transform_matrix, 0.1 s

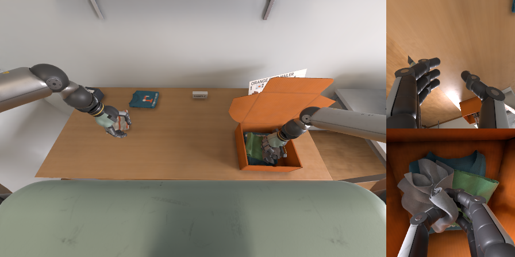R 396 -430 902, -3 7 -100, -1 100 7, 0, tips 0 -8 145, 23 -2 144, 0 10 149, -23 -4 145. L 436 336 1074, 5 -20 -98, 86 -48 15, 39, tips 0 29 145, 23 -28 147, 0 -28 147, -23 -28 147. Base. Head 0 60. Camera 121 0 1620, 49 0 -87, 0 -100 0
right matrix: -1.000 -0.006 -0.029 0.396 -0.008 0.997 0.071 -0.430 0.028 0.071 -0.997 0.902; gripper: 0.000; thumb: 0.000 -0.008 0.145; index: 0.023 -0.002 0.144; middle: 0.000 0.010 0.149; ring: -0.023 -0.004 0.145
left matrix: 0.500 0.865 0.054 0.436 0.853 -0.480 -0.204 0.336 -0.151 0.148 -0.977 1.074; gripper: 0.039; thumb: 0.000 0.029 0.145; index: 0.023 -0.028 0.147; middle: 0.000 -0.028 0.147; ring: -0.023 -0.028 0.147
base: 0.000 0.000 0.000
head: 0.001 1.051

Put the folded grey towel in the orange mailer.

right matrix: -1.000 -0.008 -0.009 0.396 -0.008 0.996 0.089 -0.424 0.008 0.089 -0.996 0.895; thumb: 0.000 0.004 0.140; index: 0.023 -0.003 0.144; middle: 0.000 -0.002 0.144; ring: -0.023 -0.005 0.144
left matrix: 0.499 0.865 0.053 0.437 0.853 -0.480 -0.206 0.335 -0.153 0.148 -0.977 1.074; thumb: 0.000 0.028 0.145
